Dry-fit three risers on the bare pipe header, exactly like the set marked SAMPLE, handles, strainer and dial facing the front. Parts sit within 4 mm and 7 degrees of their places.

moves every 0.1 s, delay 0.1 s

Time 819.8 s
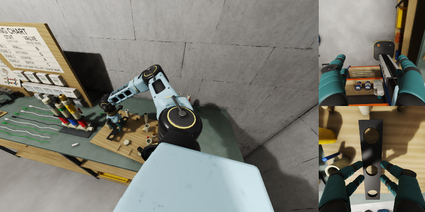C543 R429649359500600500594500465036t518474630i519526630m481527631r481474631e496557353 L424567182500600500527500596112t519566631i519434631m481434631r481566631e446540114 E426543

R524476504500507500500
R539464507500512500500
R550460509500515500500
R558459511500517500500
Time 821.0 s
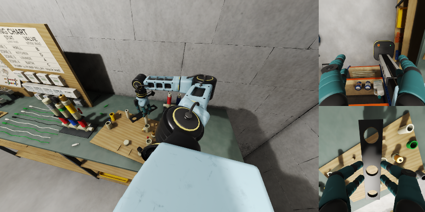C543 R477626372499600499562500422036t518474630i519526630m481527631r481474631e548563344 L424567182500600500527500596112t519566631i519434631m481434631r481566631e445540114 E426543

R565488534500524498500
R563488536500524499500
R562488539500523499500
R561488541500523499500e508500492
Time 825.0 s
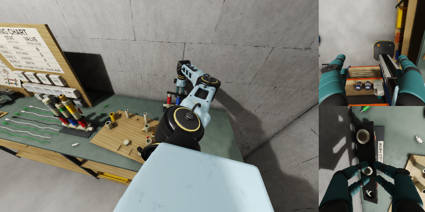C543 R539624419500600500479500402007t518487628i519510627m481515628r481488627e548563344 L424567182500600500527500596112t519566631i519434631m481434631r481566631e445540115 E426543

Rt500500501r500505500
R500501501500500500500r500504500
Rt500503500i500498500m500491498r500506499
Ri500497500
Rm500490498r500507499
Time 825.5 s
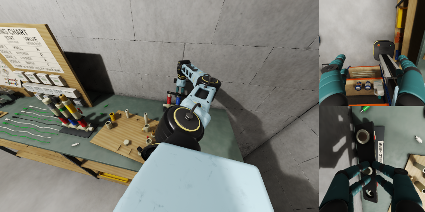C543 R539623419500600500479500402004t518488629i519508627m481515629r481489628e548563344 L424567182500600500527500596112t519566631i519434631m481434631r481566631e445540115 E426543

Rm500490497
Rt500501500i500497499
hold
hold
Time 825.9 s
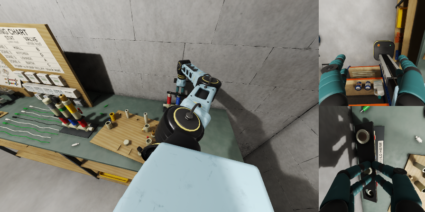C543 R538623419499600501479500402000t518491629i519507628m481514630r481492628e548563344 L424567182500600500527500596112t519566631i519434631m481434631r481566631e445540115 E426543

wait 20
R501500501m500491497
R501497501t500494501i500504501m500498499r500497501
R500495501t500482503i500518503m500512501r500483503
R500493500t500473503i500529504m500523502r500472503
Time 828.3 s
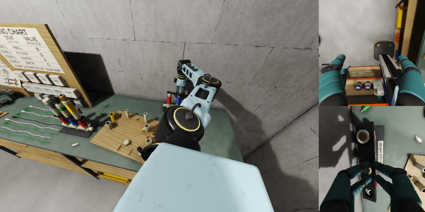C543 R539623419499600500479500402001t518490629i519507628m481513630r481492628e549563343 L424567182500600500527500596112t519566631i519434631m481434631r481566631e445540115 E426543

Rt500477501i500527502m500524501r500474502
Ri500518501
Rm500508500
Rm500503500r500496500
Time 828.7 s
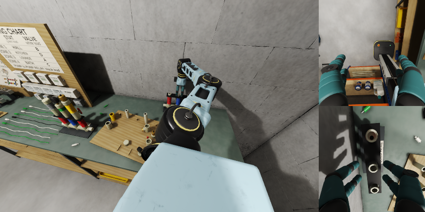C543 R539621419500600500479500402055t518464631i519534631m481535631r481466631e549562343 L424567182500600500527500596112t519566631i519434631m481434631r481566631e445540114 E426543

R500499499
hold
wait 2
R491493492500492500500
R481490483500482500500
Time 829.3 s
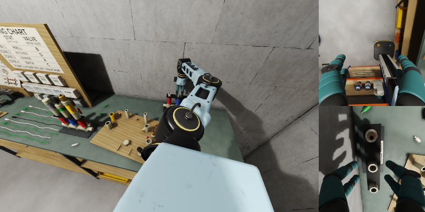C543 R539621419500600500479500402060t518462631i519538631m481538631r481462631e549562343 L424567182500600500527500596112t519566631i519434631m481434631r481566631e445540114 E426543

R468492473500472500500
R460497466500465500500t500505500i500495500m500495500r500506500e518504485
R454502463500461500500r500510500e515506486
R451505462499459501500t500505500m500495500r500505500e510506490
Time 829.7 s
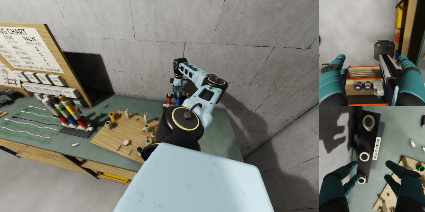C543 R530619412500600500506500400058t518463631i519537631m481537631r481463631e554562339 L424567182500600500527500596112t519566631i519434631m481434631r481566631e445540114 E426543

R449507463499458501500t500505500i500495500m500495500r500505500e505503495
R448508464499458501500t500505500i500495500m500495500r500503500e500501500
R448509465499457500500t500501500i500498500m500498500e496498504
R447509466499457500500t500504499i500493498m500493498r500508498e492499507
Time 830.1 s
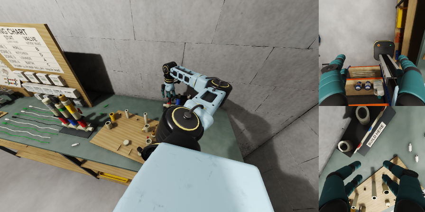C543 R513621400500600500551500414046t518469631i519531631m481531631r481470631e556564337 L424567182500600500527500596112t519566631i519434631m481434631r481566631e445540114 E426543

R447509467499458501500t501500500i500499500m500499500r500501500e488499510
R447508470499458501500t500505500i500493499m500493499r500507499e484499513
R447508472499458501500t500500501i500500501m500501501r500498501
R447509473500458501500r500498500
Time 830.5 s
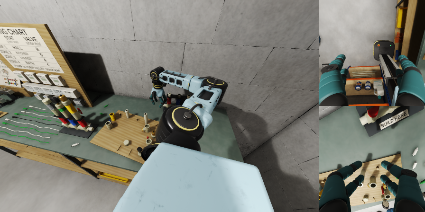C543 R495625389501600500586500448040t519472631i519528631m481527631r481474631e553563340 L424567182500600500527500596112t519566631i519434631m481434631r481566631e445540114 E426543

R446509475500458501500t500499500i500502500
R446509476500458501500m500501500
R445508478499458501500
R445508479499458501500
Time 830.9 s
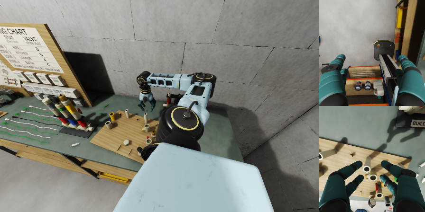C543 R477628381501600500600499495039t519472631i519528631m481528631r481472631e544561346 L424567182500600500527500596112t519566631i519434631m481434631r481566631e445540114 E426543

R445508481499458501500
R444508482500458501500
R443508483500459501500
R441509484500459501500
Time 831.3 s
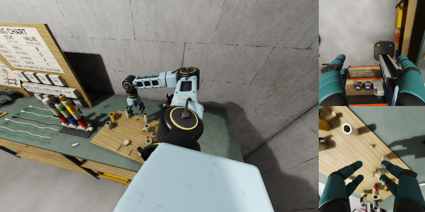C543 R458631375501600499590500543039t519472631i519528631m481528631r481472631e529557353 L424567182500600500527500596112t519566631i519434631m481434631r481566631e446540114 E426543

R440509486500459501500e439492506
R440509488500458501500e437493502
R440508489500458501500e436495497
R440508491500458501500e437499491
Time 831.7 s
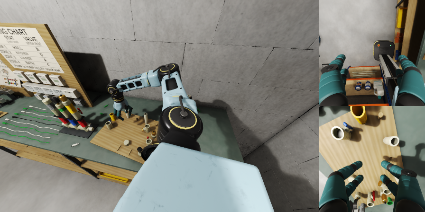C543 R438635370501600499559500580040t519472631i519528631m481528631r481472631e509555355 L424567182500600500527500596112t519566631i519434631m481434631r481566631e446540114 E426543

R440508492501459501500
R442510494501460502500
R453516495500468502500
R468522496500478501500
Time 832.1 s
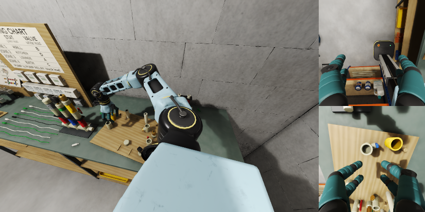C543 R418637367501600499515500599040t519472631i519528631m481528631r481472631e487556351 L424567182500600500527500596112t519566631i519434631m481434631r481566631e446540114 E426543

R484518498500488501500
R494510499
R500502500501499501500
hold
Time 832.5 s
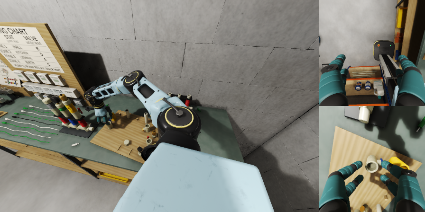C543 R410643366501600499495501600040t519472631i519528631m481528631r481472631e478560346 L424567182500600500527500596112t519566631i519434631m481434631r481566631e446540114 E426543

R501499500
hold
hold
hold
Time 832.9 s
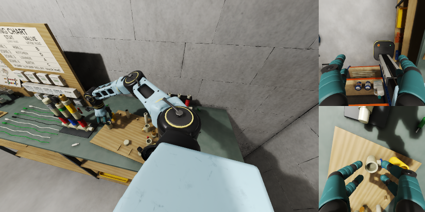C543 R409643367501600500495500600040t519472631i519528631m481528631r481472631e477560346 L424567182500600500527500596112t519566631i519434631m481434631r481566631e446540114 E426543

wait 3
R502499500
R502499501
hold
hold
